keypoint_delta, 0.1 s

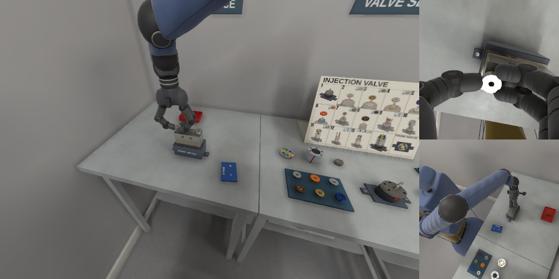R -130 361 491, 0 100 0, 100 0 -8, 13, tips 0 -19 158, 15 16 159, -15 17 159. Base. Head 3 40. Camera 478, 0 65 76, 100 0 0

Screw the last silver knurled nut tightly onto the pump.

R501500501515500507484500492t500508496i500495498m500493497 B500500500 E501500
